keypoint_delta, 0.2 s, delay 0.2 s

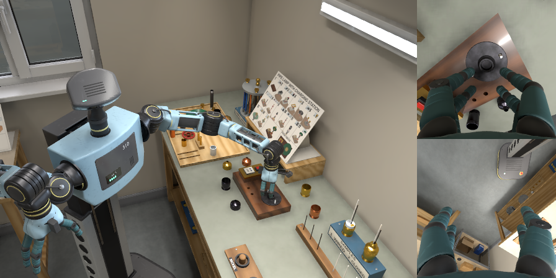R -391 751 555, 0 100 0, 52 0 85, 112, tips 19 -66 131, 19 66 131, -19 66 131, -19 -66 131. L 262 1091 1101, 1 100 1, -28 1 -96, 41, tips 19 30 131, 19 -27 131, -19 -27 131, -19 26 131. Base. Camera 1175, 0 59 80, 100 0 0

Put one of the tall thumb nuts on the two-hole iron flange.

R500500500 L473460492499500501496501493t500498500i500500500m500500500r500500500 B500500500
